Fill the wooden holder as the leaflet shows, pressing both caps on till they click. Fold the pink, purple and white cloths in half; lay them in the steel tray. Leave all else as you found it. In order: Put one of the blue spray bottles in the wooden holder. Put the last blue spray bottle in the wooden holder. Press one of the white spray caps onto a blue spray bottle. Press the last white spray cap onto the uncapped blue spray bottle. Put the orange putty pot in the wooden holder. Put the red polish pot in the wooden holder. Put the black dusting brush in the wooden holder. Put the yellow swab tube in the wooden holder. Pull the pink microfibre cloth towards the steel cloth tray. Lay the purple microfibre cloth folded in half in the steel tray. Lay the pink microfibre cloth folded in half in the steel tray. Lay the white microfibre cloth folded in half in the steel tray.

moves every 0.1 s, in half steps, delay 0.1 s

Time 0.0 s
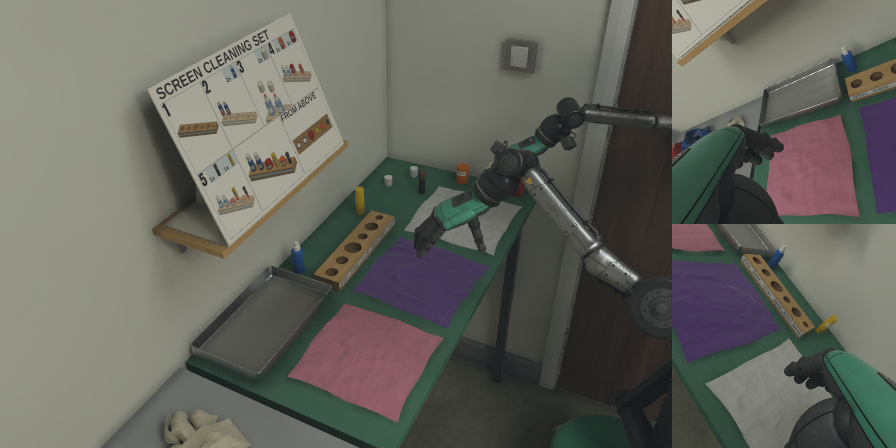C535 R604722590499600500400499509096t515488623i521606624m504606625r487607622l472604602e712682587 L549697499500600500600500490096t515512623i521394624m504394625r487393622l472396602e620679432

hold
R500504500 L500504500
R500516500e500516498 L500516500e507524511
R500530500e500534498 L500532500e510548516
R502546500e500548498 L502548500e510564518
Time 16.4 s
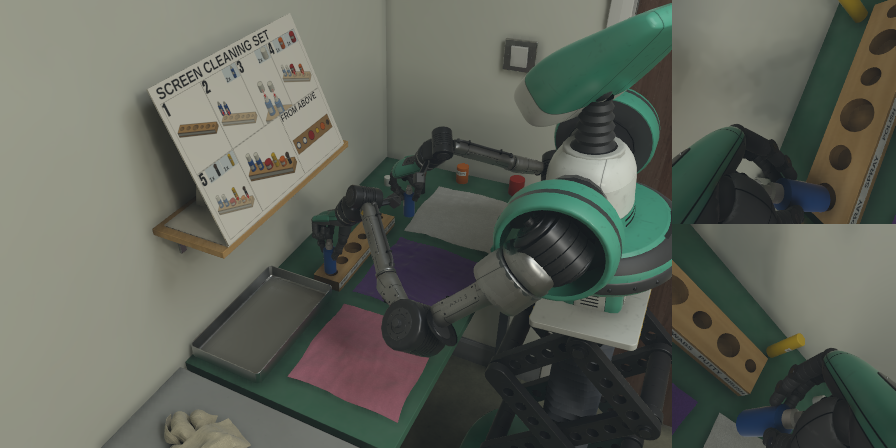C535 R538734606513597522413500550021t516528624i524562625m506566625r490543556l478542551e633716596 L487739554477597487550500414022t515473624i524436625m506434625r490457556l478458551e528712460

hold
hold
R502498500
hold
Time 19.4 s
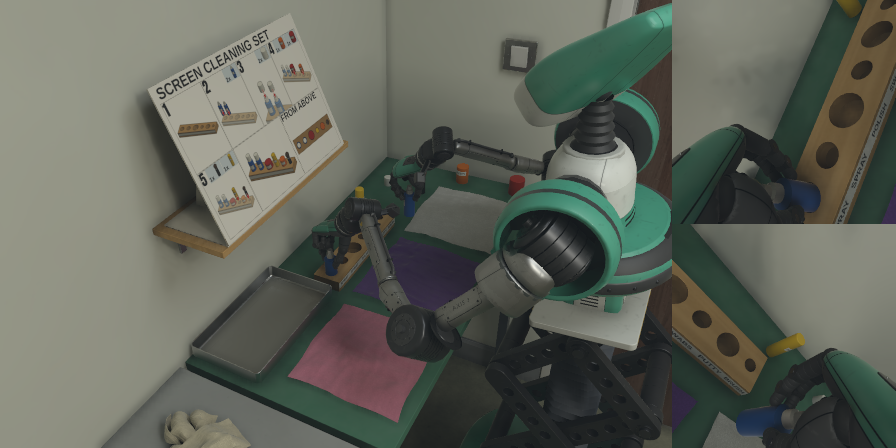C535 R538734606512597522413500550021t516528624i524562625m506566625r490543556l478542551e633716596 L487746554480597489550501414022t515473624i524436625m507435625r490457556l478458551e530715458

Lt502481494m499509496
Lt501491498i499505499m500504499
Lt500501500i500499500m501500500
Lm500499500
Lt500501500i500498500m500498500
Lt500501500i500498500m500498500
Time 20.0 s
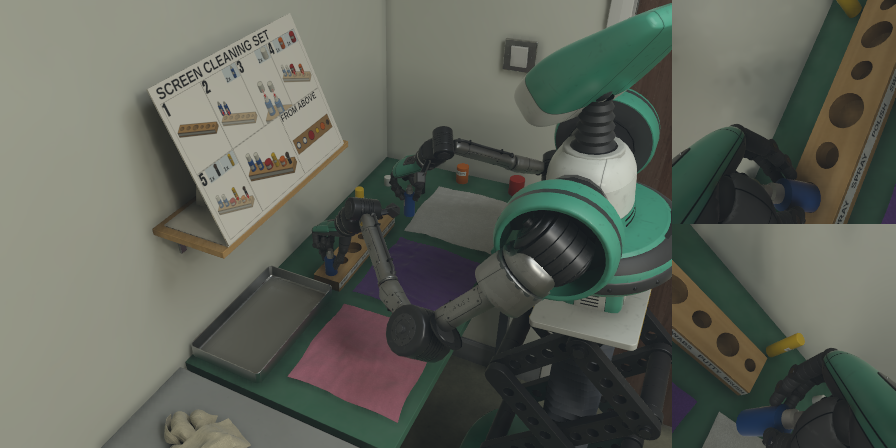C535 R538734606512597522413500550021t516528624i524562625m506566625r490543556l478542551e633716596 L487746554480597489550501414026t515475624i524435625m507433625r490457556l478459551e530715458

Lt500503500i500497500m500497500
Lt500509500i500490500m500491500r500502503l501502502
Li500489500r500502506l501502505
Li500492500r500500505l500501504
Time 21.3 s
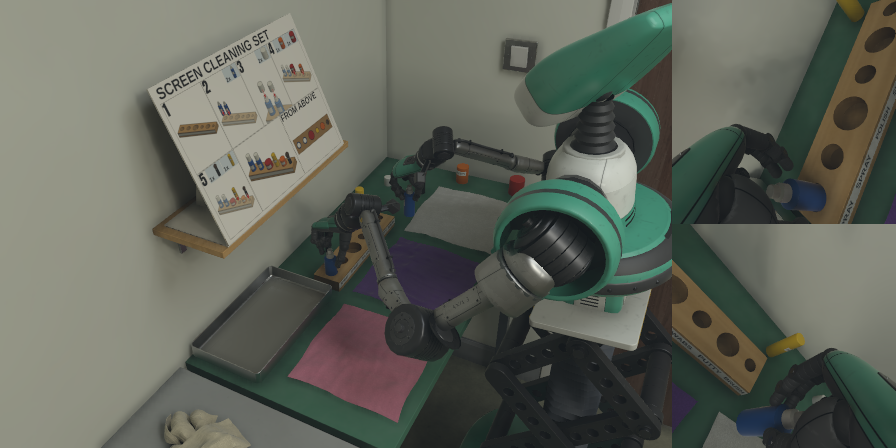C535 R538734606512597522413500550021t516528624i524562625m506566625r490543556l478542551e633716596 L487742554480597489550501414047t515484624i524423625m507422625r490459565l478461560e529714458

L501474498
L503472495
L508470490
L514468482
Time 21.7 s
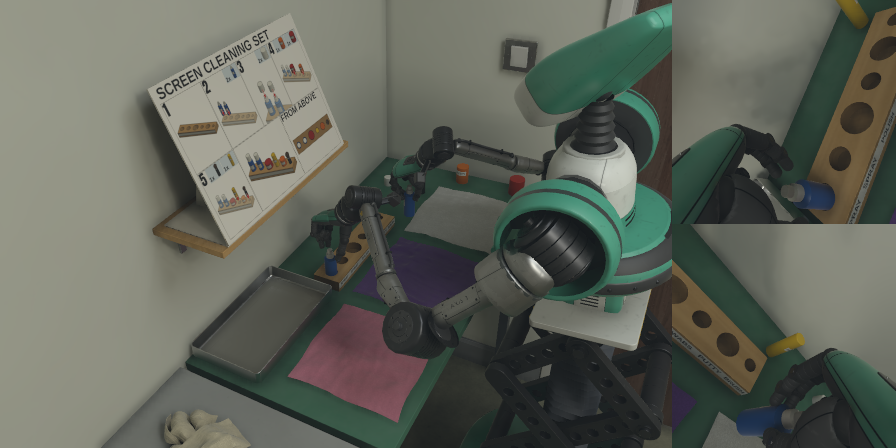C535 R538734606512597522413500550021t516528624i524562625m506566625r490543556l478542551e633716596 L488736553480597489550501414047t515484624i524423625m507422625r490460566l478461560e528713458

L516474474501498498500
L517480469
L516488463501494498500
L512492456501490498500
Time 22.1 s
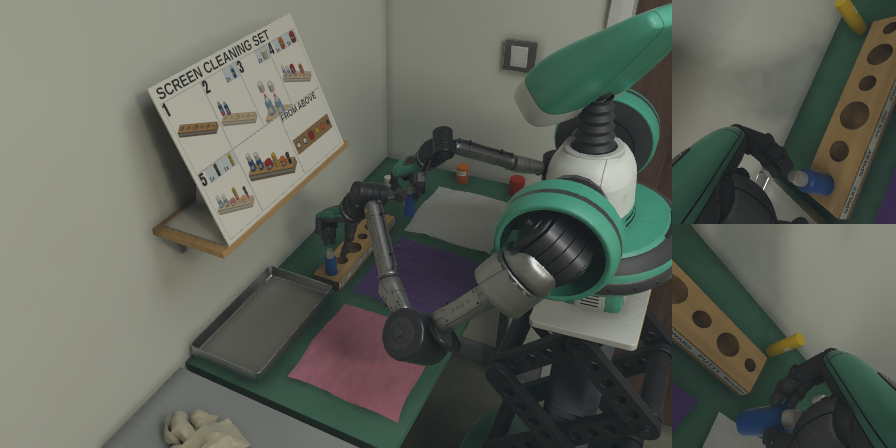C535 R538734606512597522413500550021t516528624i524562625m506566625r490543556l478542551e633716596 L491732548481598490551502414047t515484624i524423625m507422625r490460566l478461560e528713455

L510496448501488496500
L506498439501488496500
L504498431503488495500
L502498423503486493500
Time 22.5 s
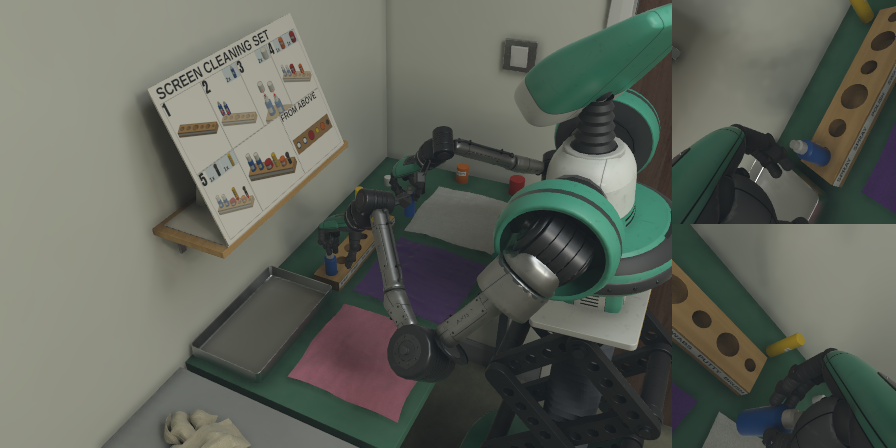C535 R538734606512597522413500550021t516528624i524562625m506566625r490543556l478542551e633716596 L493731537484598490558502419047t515484624i524423625m507422625r490460566l478461560e530715446

L502498419503486493500
L501498418501486496500
L503500417501488496500
L503500417503488495500
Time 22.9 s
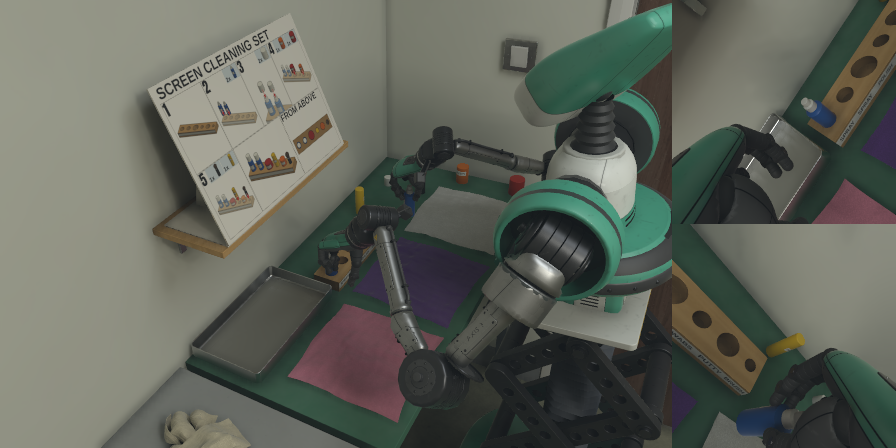C535 R538734606512597522413500550021t516528624i524562625m506566625r490543556l478542551e633716596 L494731518489599491567501425047t515484624i524423625m507422625r490460566l478461560e534715428

L503500419503486493500
L506500422503486495500e525476424
L509502426503488495500
L510506430503488495500
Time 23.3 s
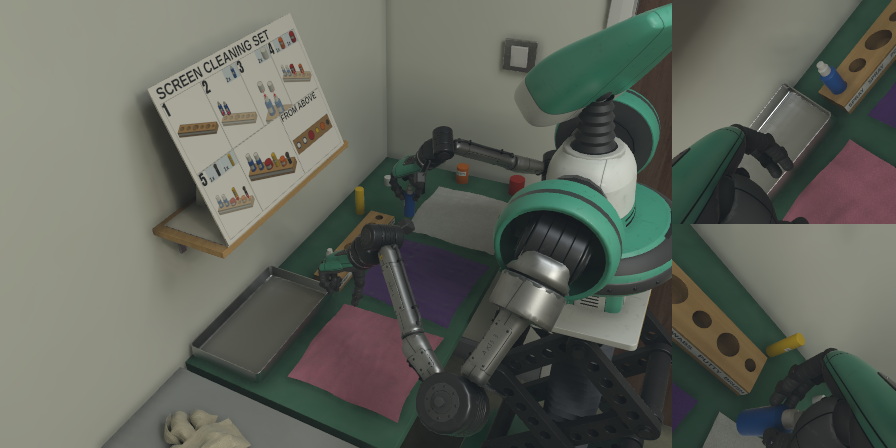C535 R538734606512597522413500550021t516528624i524562625m506566625r490543556l478542551e633716596 L495731502493599493573501432047t515484624i524423625m507422625r490460566l478461560e540711412

L511508432503488495500
L511510432503488497500
L509512434503490497500
L510514436501490498500
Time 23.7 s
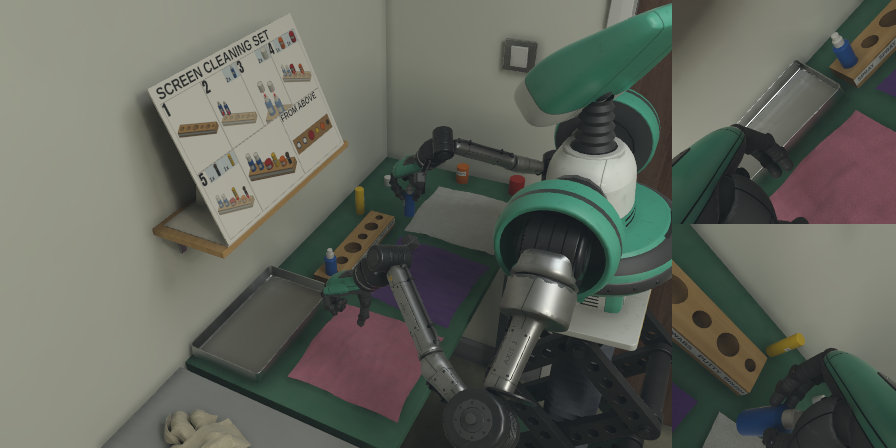C535 R538734606512597522413500550021t516528624i524562625m506566625r490543556l478542551e633716596 L497733488495600496578501438047t515484624i524423625m507422625r490460566l478461560e549704398

L510516440501490498500
L511516444503490495500
L512516446503490495500
L510516448501492498500
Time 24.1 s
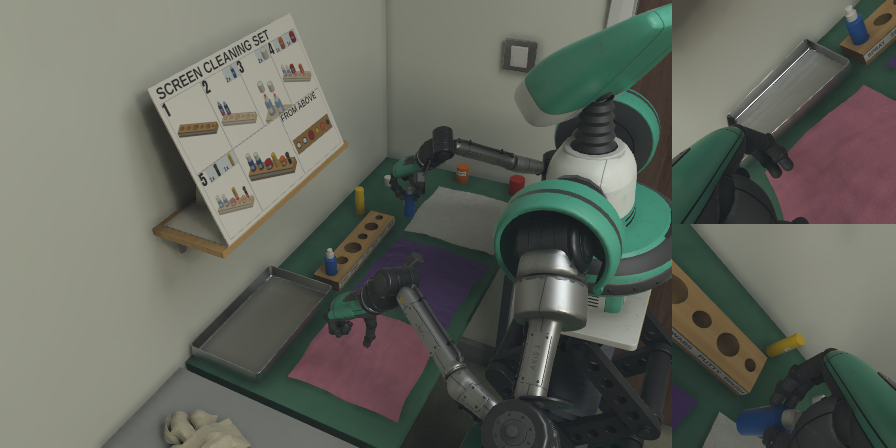C535 R538734606512597522413500550021t516528624i524562625m506566625r490543556l478542551e633716596 L500736477498600498582500443047t515484624i524423625m507422625r490460566l478461560e562701390

L511514452501492498500
L510514456501492498500
L509514461501494498500
L508512465502494500500
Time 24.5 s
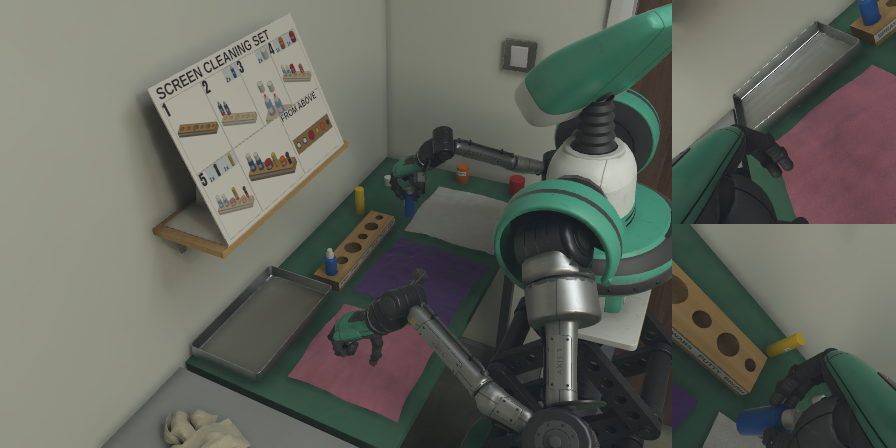C535 R538734606512597522413500550021t516528624i524562625m506566625r490543556l478542551e633716596 L502739468500600500585500448047t515484624i524423625m507422625r490460566l478461560e575702388

L507510470500494500500
L506508474500496500500
L504506481500498498500
hold
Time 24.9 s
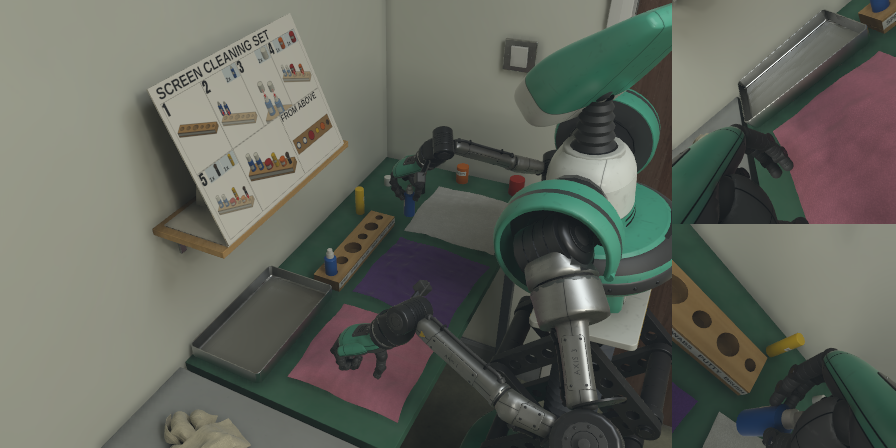C535 R538734606512597522413500550021t516528624i524562625m506566625r490543556l478542551e633716596 L503741462500600500587500450047t515484624i524423625m507422625r490460566l478461560e582702388

hold
hold
hold
R498498499
R488498491
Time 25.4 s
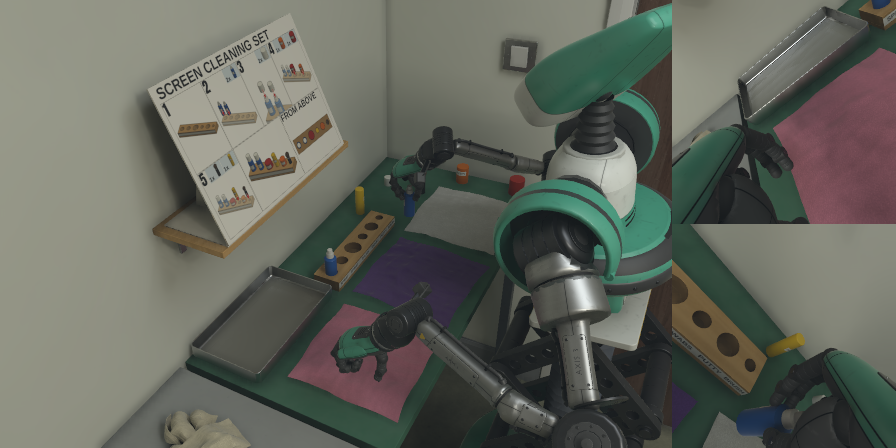C535 R538734606512597522413500550021t516528624i524562625m506566625r490543556l478542551e633716596 L503741462501600500587500450047t515484624i524423625m507422625r490460566l478461560e582702388

R475500483
R463500474t500521493i498491497
R456500469
R448500463
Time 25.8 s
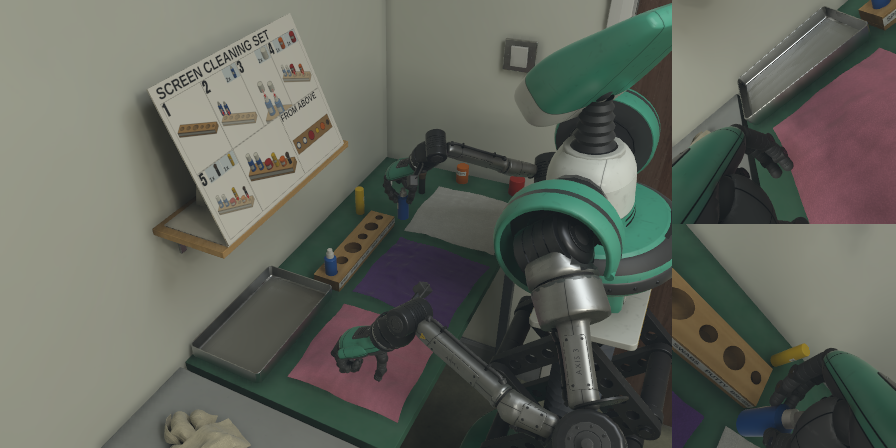C535 R532734602513597522413500550021t516528624i524562625m506566625r490543556l478542551e628717594 L503741462501600500587500450047t515484624i524423625m507422625r490460566l478461560e582702388

R443500458
R438498455
R437500451
R436500447
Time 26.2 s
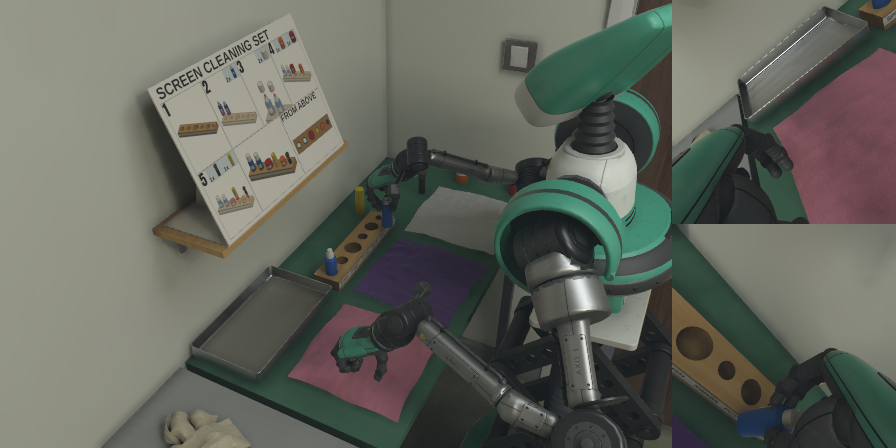C535 R520734593513597522413500550021t515528624i524562625m506566625r490543556l478542551e615718590 L503741462500600500587500450047t515484624i524423625m507422625r490460566l478461560e582702388

R438500447
R440498446
R444500445
R448502446
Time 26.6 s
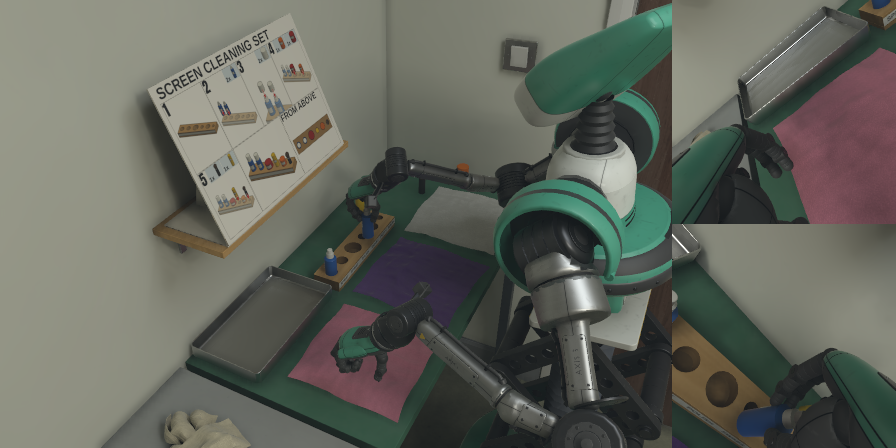C535 R506734581513597522413500550021t515528624i524562625m506566625r490543556l478542551e599716580 L503741462500600500587500450047t515484624i524423625m507422625r490460566l478461560e582702388

R453504449
R458504454
R463506457
R470508462t502520493m499489495
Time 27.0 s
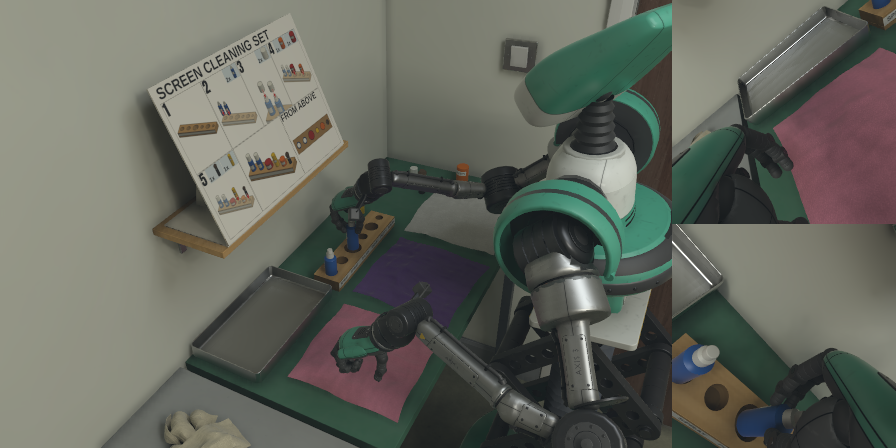C535 R497735571513597523413500550021t515528624i524562625m506566625r490543556l478542551e590714573 L503741462501600500587500450047t515484624i524423625m507422625r490460566l478461560e582702388

R476510467
R479508474
R485506479e486490491
R493502489
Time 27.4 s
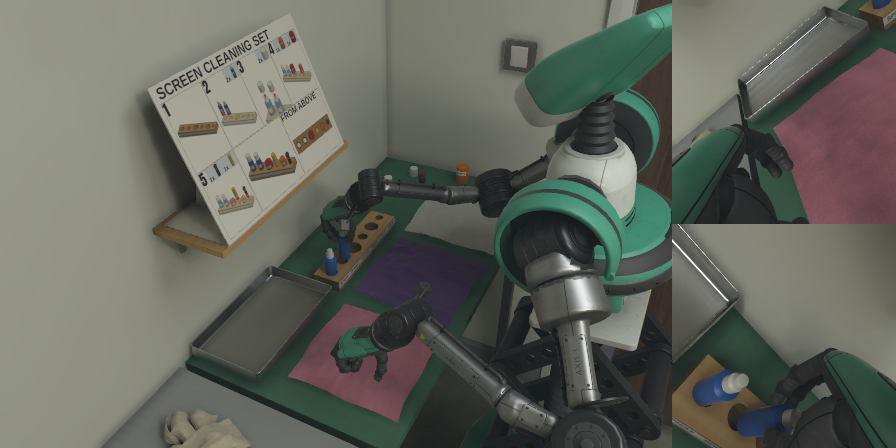C535 R493737565513597523413500550021t516528624i524562625m506566625r490543556l478542551e587712569 L503741462501600500587500450047t515484624i524423625m507422625r490460566l478461560e582702388

hold
hold
hold
R498500499498500500500
R496500499496500499500
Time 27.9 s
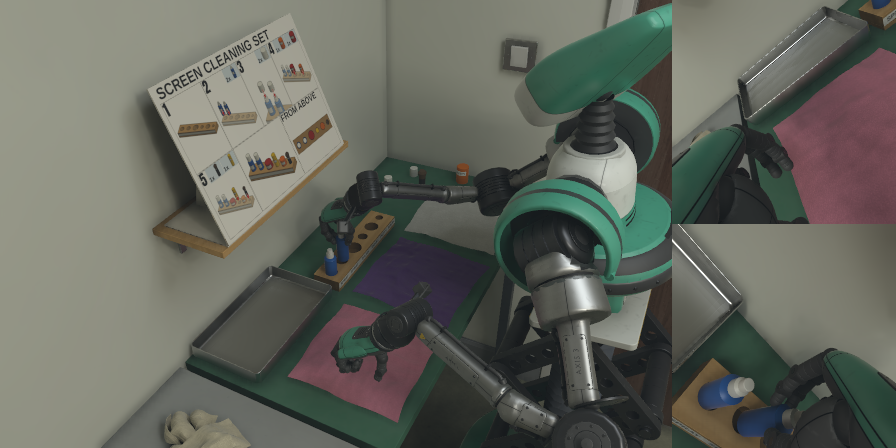C535 R492737565512597523413499550021t516528624i524562625m506566625r490543556l478542551e586712570 L503741462501600500587500450047t515484624i524423625m507422625r490460566l478461560e582702388

R496500499496500499500
R496498499496500501500
R498500499
R500504500
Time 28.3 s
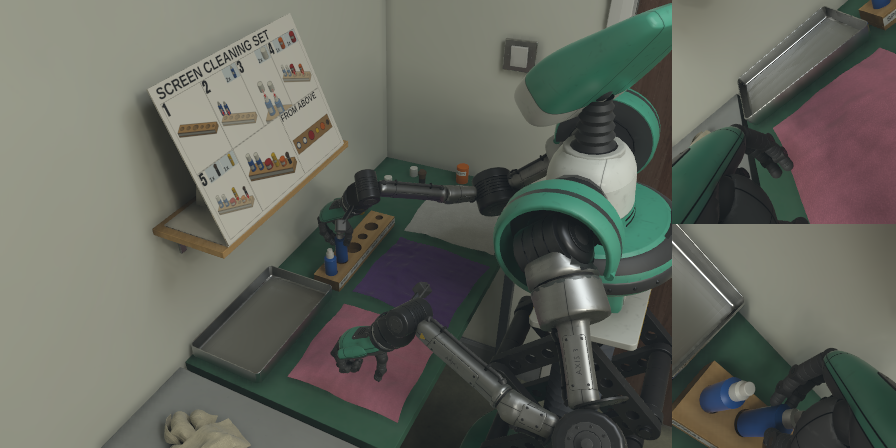C535 R492737565512597520413501550021t516528624i524562625m506566625r490543556l478542551e586712569 L503741462501600500587500450047t515484624i524423625m507422625r490460566l478461560e582702388

R500506500
R500508500
R500508500
R502510500
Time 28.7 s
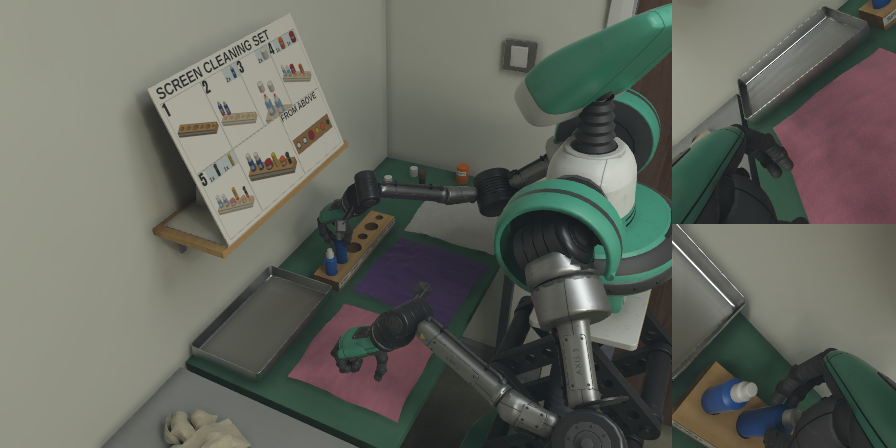C535 R491738564512597520413501550021t516528624i524562625m506566625r490543556l478542551e586712569 L503741462501600500587500450047t515484624i524423625m507422625r490460566l478461560e582702388

R502510500
R502510500
R500510500
R500510500
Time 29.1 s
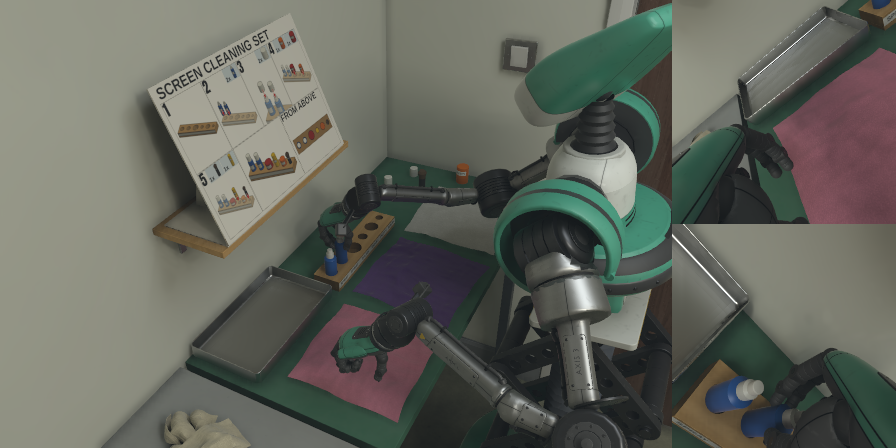C535 R492741564512597520413501550021t516528624i524562625m506566625r490543556l478542551e587713569 L503741462501600500587500450047t515484624i524423625m507422625r490460566l478461560e582702388

R500510500
R500510500
R500510500
R502508500
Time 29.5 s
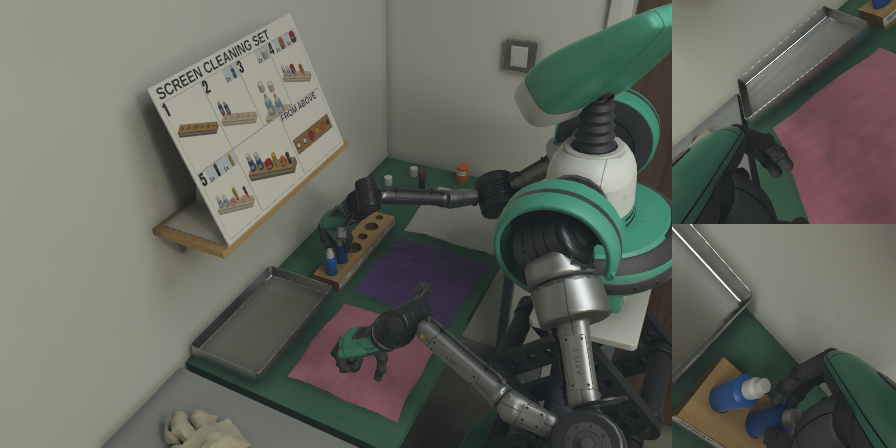C535 R491743565512597520413501550021t516528624i524562625m506565625r490543556l478542551e587713568 L503741462501600500587500450047t515484624i524423625m507422625r490460566l478461560e582702388

R502508500
R500498500
hold
hold
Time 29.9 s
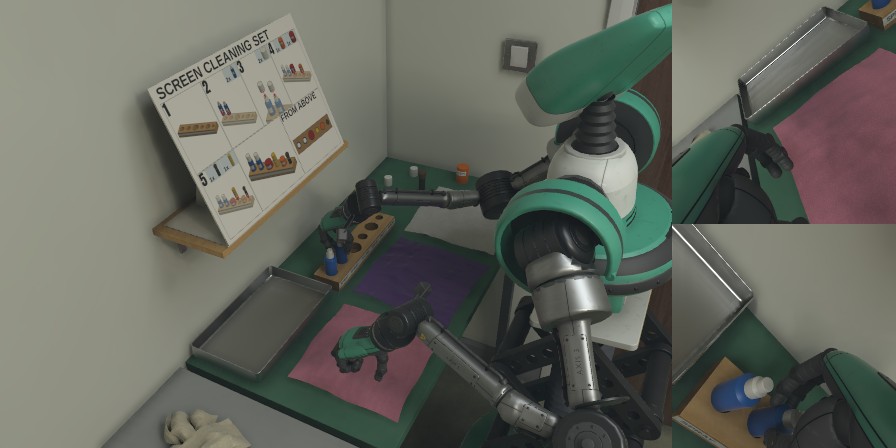C535 R492743564512597520413501550021t516528624i524561625m506565624r490543556l478542551e587713568 L503741462500600500587500450047t515484624i524423625m507422625r490460566l478461560e582702388

hold
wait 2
R500500502t501512497i499495498m500494498
Rt500501500i500499500m500499500
Rt500499500i500501500m500501500
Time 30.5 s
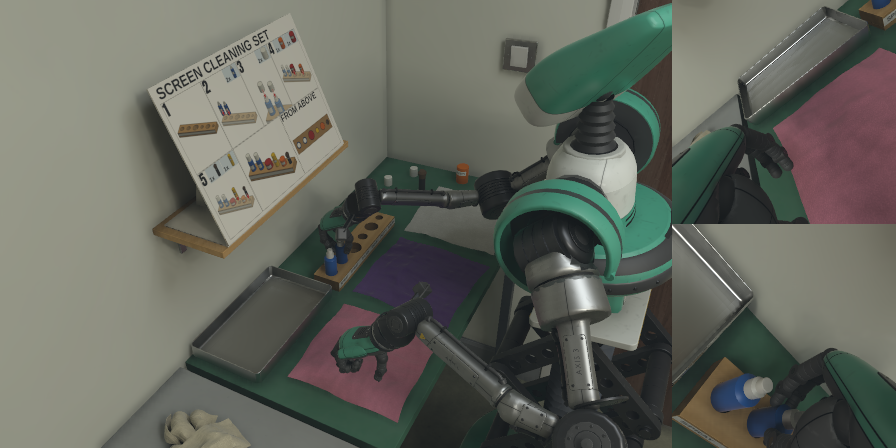C535 R491743564512597520413501550021t516527624i524562625m506565624r490543556l478542551e587713568 L503741462501600500587500450047t515484624i524423625m507422625r490460566l478461560e582702388

Rt500499500i500502500m500502500
Rt500499500i500502500m500502500
Rt500498500i500503500m500503500
Rt500492500i500511500m500508500r500499502l500499501
Rt500490500i500513500m500510500r500498506l501498505
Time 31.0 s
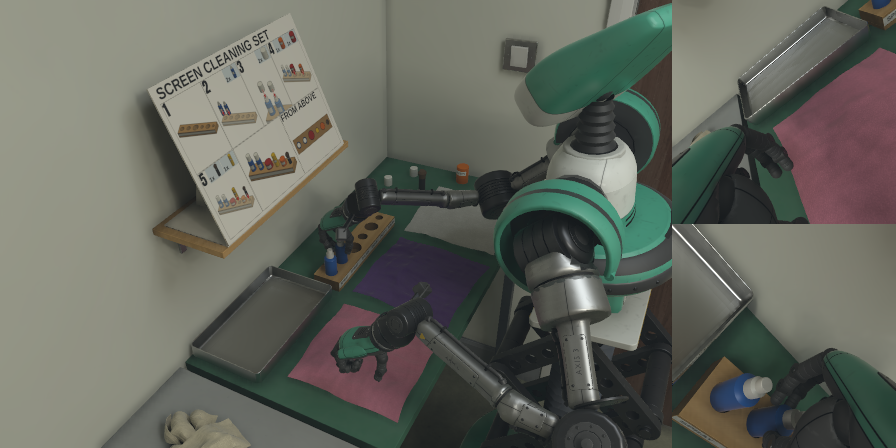C535 R492743565512597520413501550028t516524624i524565625m506569625r490543556l478542551e587713569 L503741462501600500587500450047t515484624i524423625m507422625r490460566l478461560e582702388

Rt500493500m501507500r500499504l500498504
Rr500497504l501498504
Rr500498504l501499504
hold
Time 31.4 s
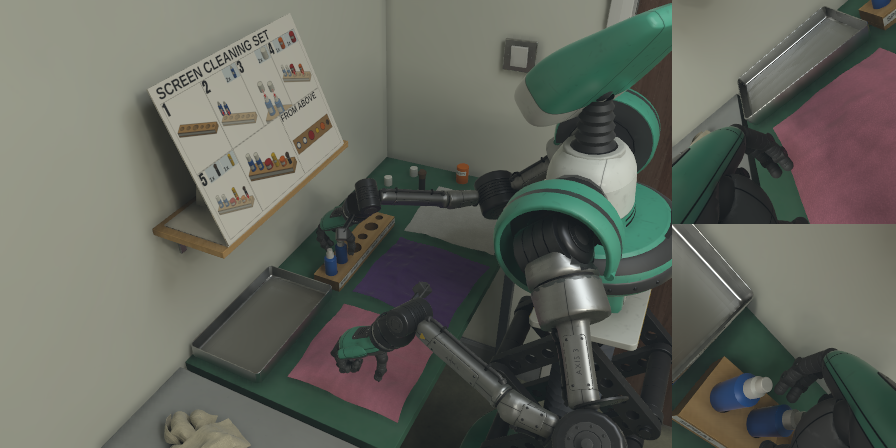C535 R492743565512597520413501550046t515516624i524577625m506577625r490541561l478540555e587713569 L503741462501600500587500450047t515484624i524423625m507422625r490460566l478461560e582702388

R500496500l500501503
R500490500r500500502l500500502
R502482501
R503478503r500501501
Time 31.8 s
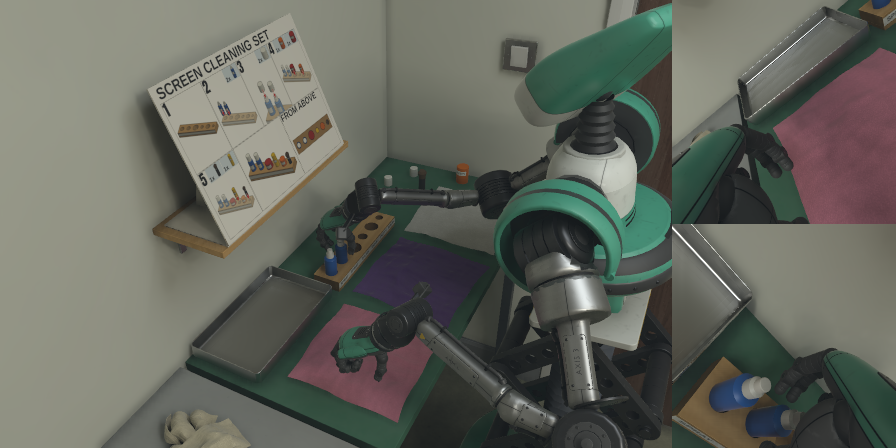C535 R492742565512597520413501550046t515516624i524577625m507577625r490539564l478539559e587713569 L503741462501600500587500450047t515484624i524423625m507422625r490460566l478461560e582702388

R504478507r500501501
R504478509
R507478511
R507480513
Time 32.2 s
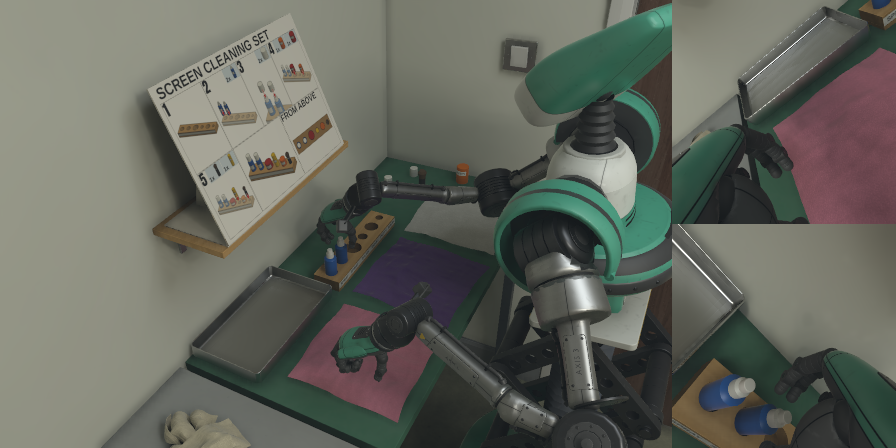C535 R492737566512597520413501550046t515516624i524577625m507577625r490540566l479539560e587712570 L503741462501600500587500450047t515484624i524423625m507422625r490460566l478461560e582702388

R508482519498500500500
R512484524
R516486531499500502500e515500527
R517486539497500503500e519496537
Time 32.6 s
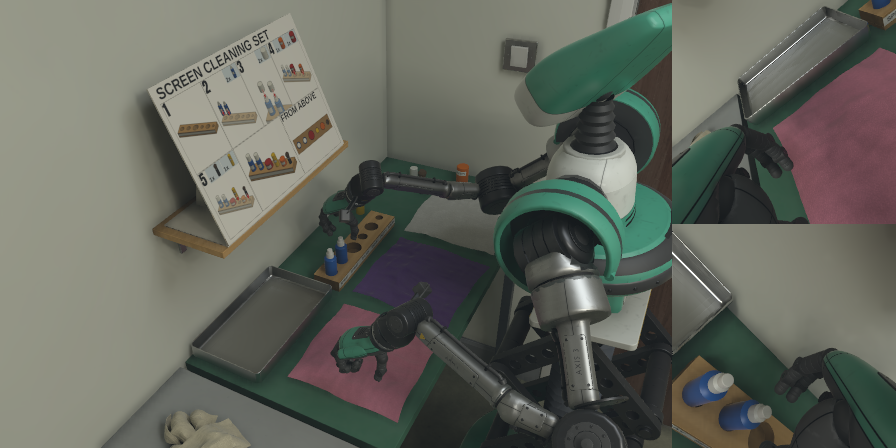C535 R494734570512598519413501550046t515516624i524577625m507577625r490540566l479539560e589712574 L503741462501600500587500450047t515484624i524423625m507422625r490460566l478461560e582702388

R520486549
R521486555496500501500
R524490558497500503500
R525492562497500503500
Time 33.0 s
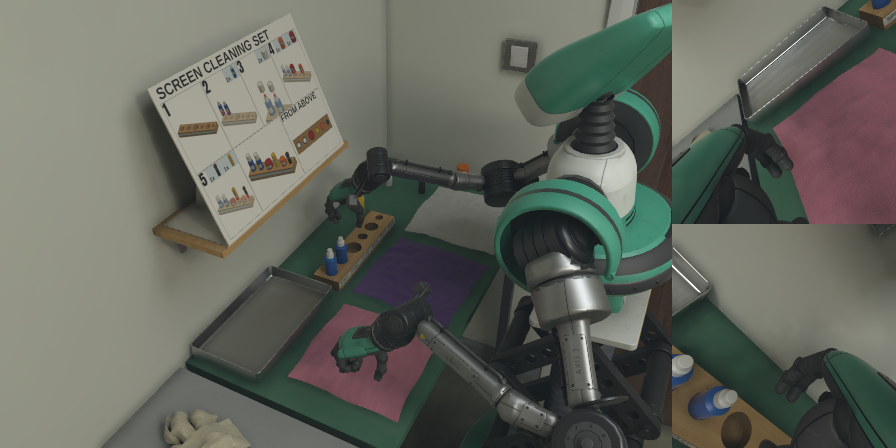C535 R498731580510598516413501550046t515516624i524577625m507577625r490540566l479539560e594712581 L503741462501600500587500450047t515484624i524423625m507422625r490460566l478461560e582702388

R525496564497500503500
R526496566497502503500
R526500568497504503500
R527500570497504503500
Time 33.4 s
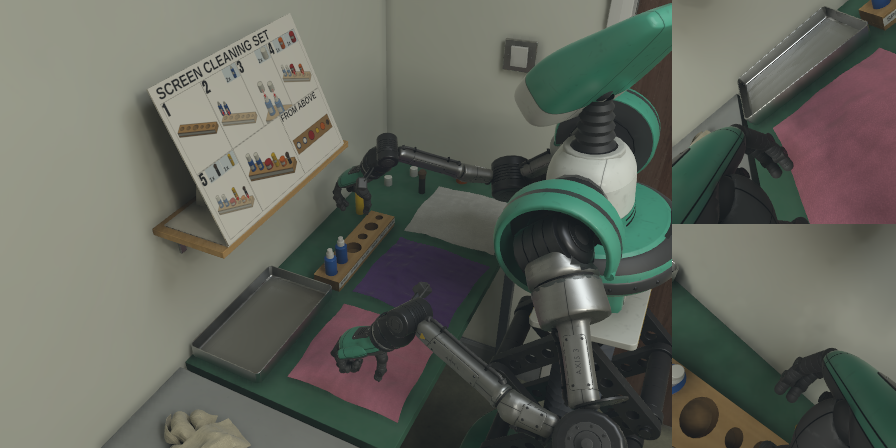C535 R504730593508599514414500550046t515516624i524577625m507577625r490540566l479539560e601713587 L503741462501600500587500450047t515484624i524423625m507422625r490460566l478461560e582702388

R530500573497504503500
R530500575495504503500
R531500577495504503500
R531502579497504503500
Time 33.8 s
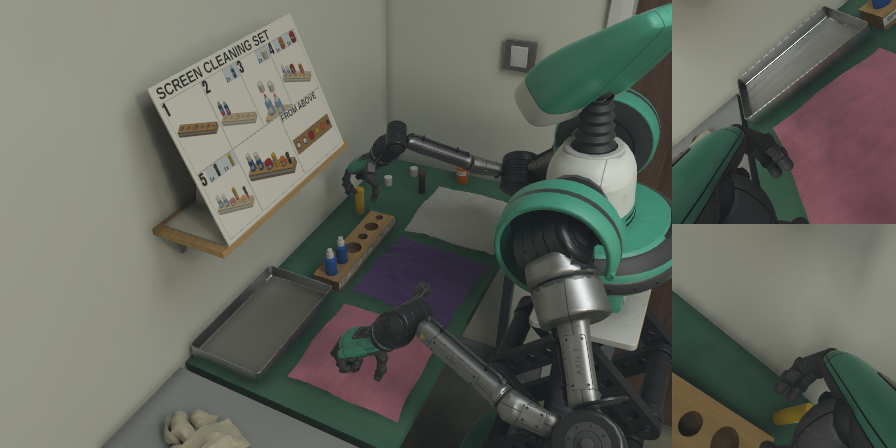C535 R509730608506599510415500553046t515516624i524577625m507577625r490540566l479539560e608713592 L503741462501600500587500450047t515484624i524423625m507422625r490460566l478461560e582702388

R531502579497504503500e531488528
R529500579495504503500e529486528
R529500577495504503500
R528502574497504503500
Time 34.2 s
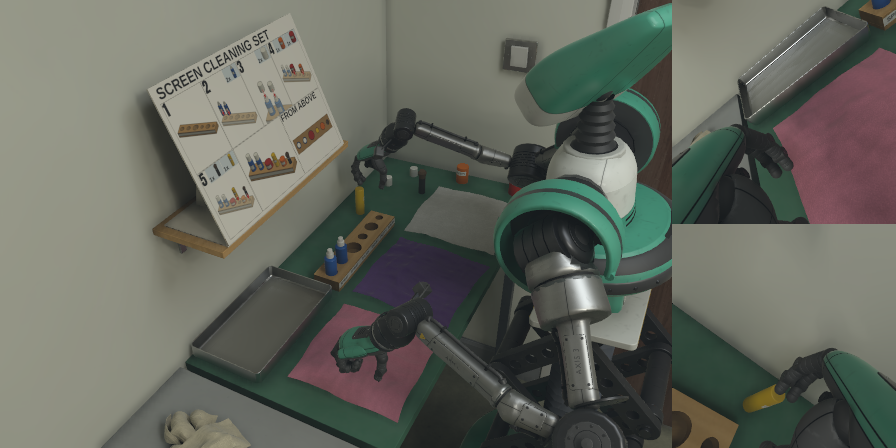C535 R515731622505600507416500555046t515516624i524577625m507577625r490540566l479539560e613711596 L503741462501600500587500450047t515484624i524423625m507422625r490460566l478461560e582702388

R527502570497504503500
R526504568497506503500
R524506566497504503500
R524508566499504502500
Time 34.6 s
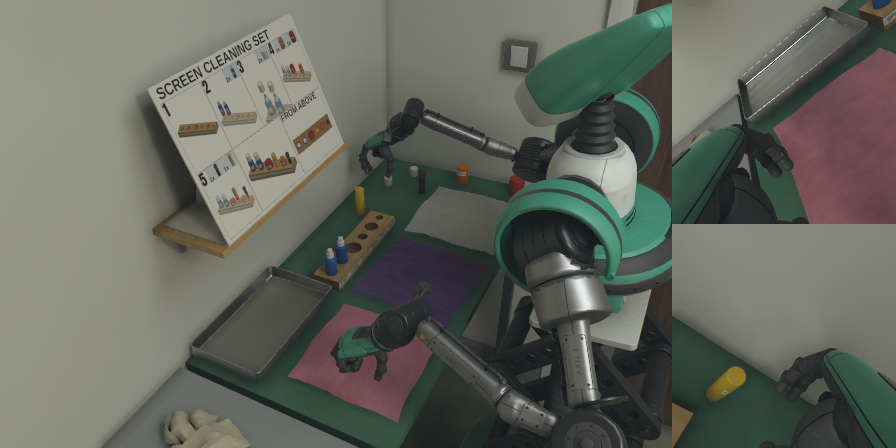C535 R521732639503600504418500558046t515516624i524577625m507577625r490540566l479539560e618708600 L503741462501600500587500450047t515484624i524423625m507422625r490460566l478461560e582702388

R523512564499504502500
R523516562499504502500
R522518558499504502500
R518518549
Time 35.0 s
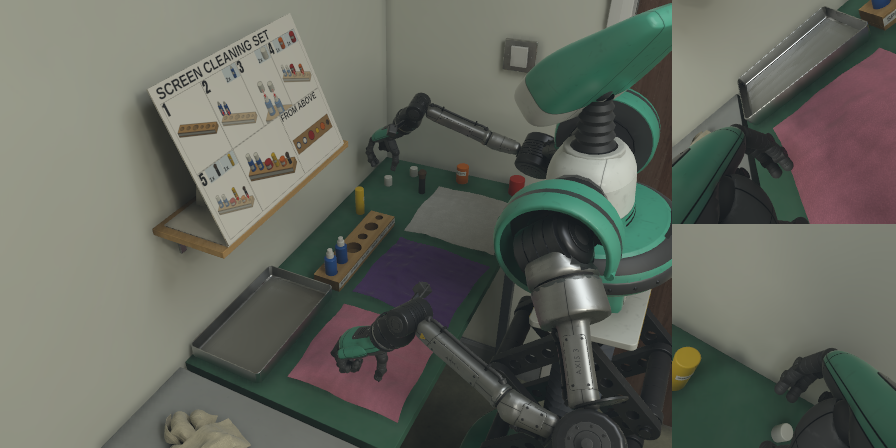C535 R525735652501600502420500560046t515516624i524577625m507577625r490540566l479539560e619706602 L503741462501600500587500450047t515484624i524423625m507422625r490460566l478461560e582702388

R514520542498502500500
R512520534499502502500
R510520524499502502500
R506520517
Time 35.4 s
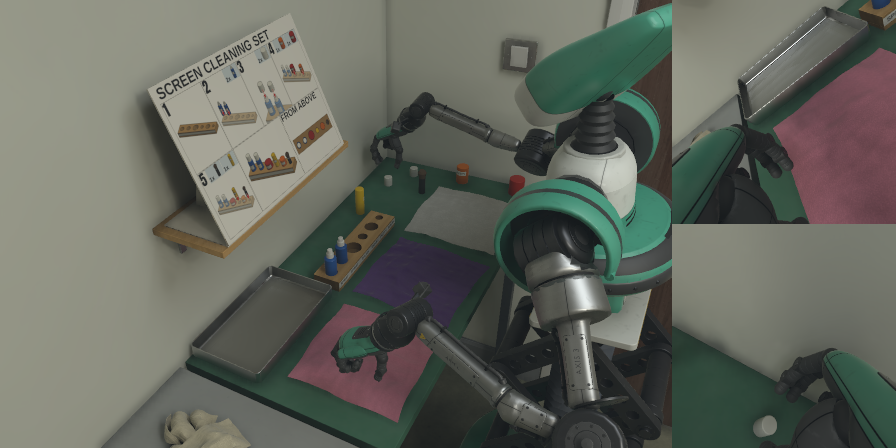C535 R528739660500600500420500561046t515516624i524577625m507577625r490540566l479539560e619706603 L503741462501600500587500450047t515484624i524423625m507422625r490460566l478461560e582702388

R503522514500502500500
R502524510
R504524507
R501524506
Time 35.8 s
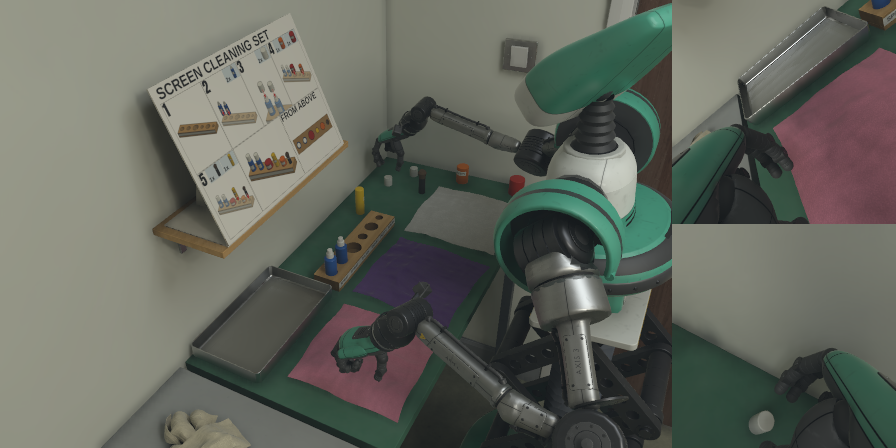C535 R529743663500600500421500561046t515516624i524577625m507577625r490540566l479539560e619706603 L503741462501600500587500450047t515484624i524423625m507422625r490460566l478461560e582702388

R501522504
R500520500
R500514500
R500506500
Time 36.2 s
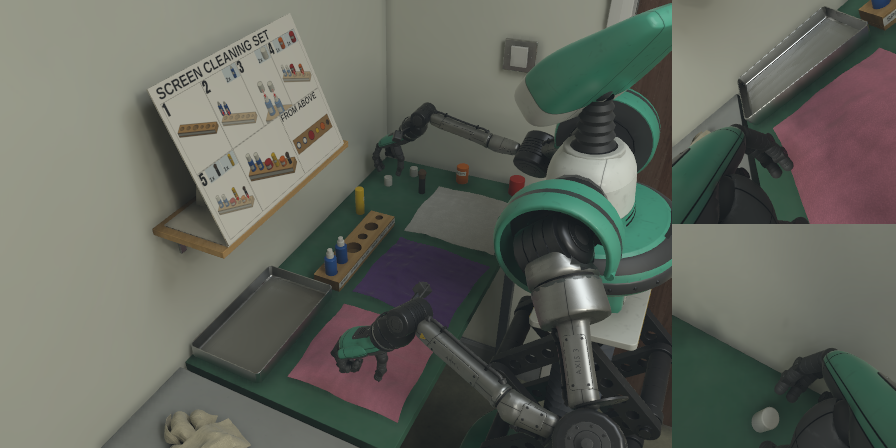C535 R529748664500600500421500561046t515516624i524577625m507577625r490540566l479539560e618707602 L503741462501600500587500450047t515484624i524423625m507422625r490460566l478461560e582702388

hold
hold
R499504504
R497508507
R497512507
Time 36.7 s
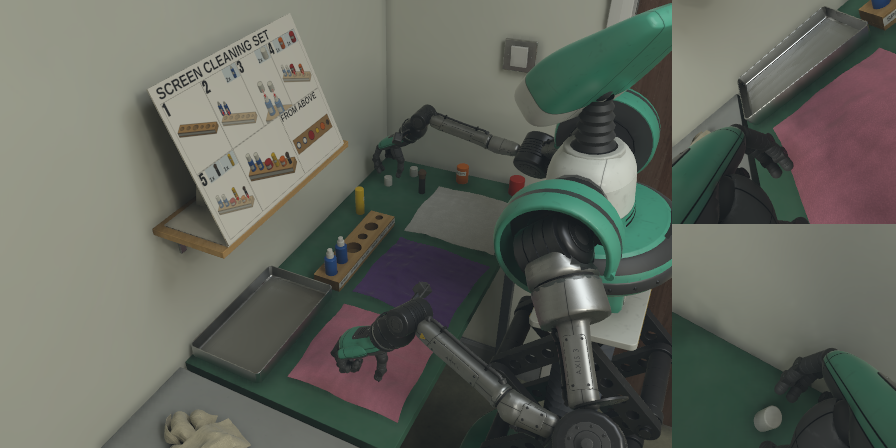C535 R528749664500600500421500561046t515516624i524577625m507577625r490540566l479539560e617706602 L503741462501600500587500450047t515484624i524423625m507422625r490460566l478461560e582702388

R497516507
R497520505
R497520503
R499518502
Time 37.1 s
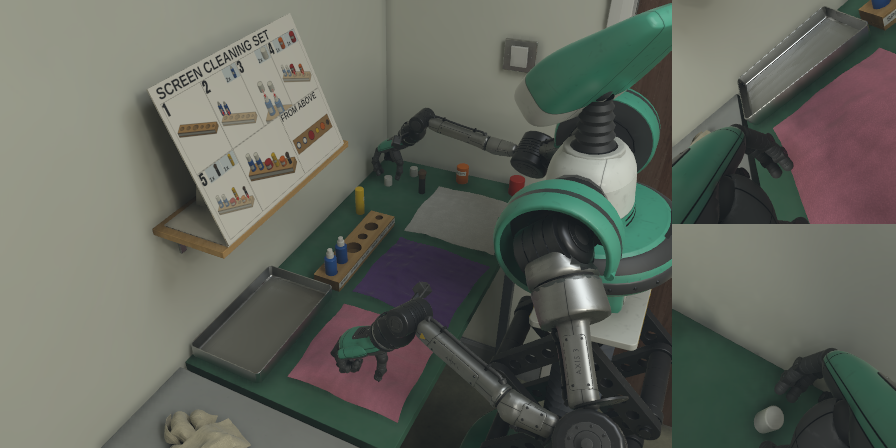C535 R528752665500600500421500561046t515516624i524577625m507577625r490540566l479539560e616706601 L503741462501600500587500450047t515484624i524423625m507422625r490460566l478461560e582702388

R500516500
R502514500
R502512500
hold
